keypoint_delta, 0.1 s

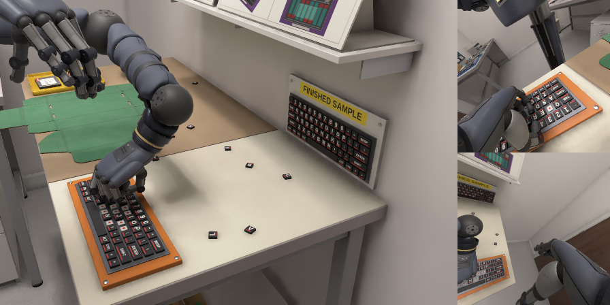R -219 172 515, 0 100 0, 95 0 -32, 96, tips 15 -12 123, 21 106 124, 4 106 125, -13 107 122, -28 104 102. L -211 470 684, -7 99 12, 89 0 45, 12, tips 18 -28 107, 17 -65 108, 6 -43 69, -10 -41 60, -22 -41 55. Base. Camera 485, 0 47 88, 100 0 0

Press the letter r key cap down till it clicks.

R501500500 L499495501508500504492500496t499506500i500493499m500500505r500502503l501501504
